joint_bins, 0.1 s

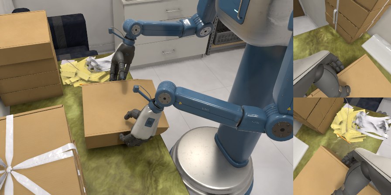R joints -9 17 0 113 29 -80 101, 582 -247 146, 30 77 -56, 19 -63 -75, 128, tips 21 -8 176, 30 142 178, 6 142 178, -18 141 173, -40 141 149. L joints 1 16 -30 107 2 -72 118, 625 63 120, 32 -66 -68, -40 -75 53, 66, tips 21 -23 176, 30 -109 178, 6 -111 178, -18 -110 173, -39 -113 155. Torso joints 610. Camera 822 816 1019, -27 -69 -68, -94 33 3

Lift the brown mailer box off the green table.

121 129 128 134 130 129 126 210 128 128 128 128 128 128 128 128 128 128 128 128 128 128 128 118 130 129 137 123 128 132 94 128 128 128 128 128 128 128 128 128 128 128 128 128 128 128 128
